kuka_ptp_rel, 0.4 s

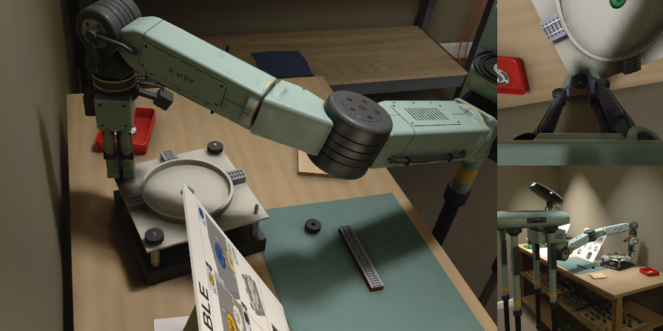R joints -23 103 83 60 82 103 153, 855 -85 105, 0 0 -100, 20 98 0, 24. Torso joints 578. Base. Camera 880 662 703, -24 -74 -63, -96 25 7

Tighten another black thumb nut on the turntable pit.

PTP_REL {A1 -0.07, A2 0.09, A3 0.15, A4 0.07, A5 -0.18, A6 -0.08, A7 -4.12}
GRIP(33.9)
